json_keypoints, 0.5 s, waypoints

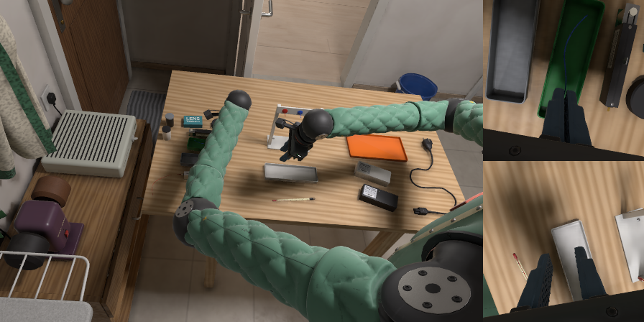R 636 -130 164, 33 7 -94, 71 -68 20, 27. L 875 -45 55, 17 17 -97, 74 -67 2, 2. Camera 172 544 1084, 44 -45 -78, -61 -78 11
{"right": {"points": [595.9, -138.0, 277.2, 619.4, -113.8, 159.6, 652.8, -145.8, 169.2]}, "left": {"points": [854.3, -65.0, 171.2, 883.1, -52.3, 54.9, 866.9, -37.6, 54.5]}}

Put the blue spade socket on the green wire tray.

{"right": {"points": [596.3, -137.7, 277.0, 619.7, -113.6, 159.4, 653.1, -145.5, 169.0]}, "left": {"points": [853.5, -64.7, 138.4, 881.6, -51.5, 22.1, 866.9, -37.9, 21.8]}}
